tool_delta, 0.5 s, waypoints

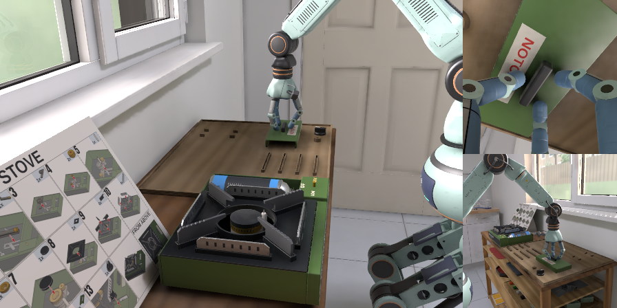R 146 442 1364, 0 100 0, -98 0 21, 37, tips 0 -27 147, 23 14 147, -23 13 147. Base. Camera 497, -1 37 93, 100 3 0

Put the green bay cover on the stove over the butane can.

R500500500500500500481t500510500i491495500m508495500 B500500500
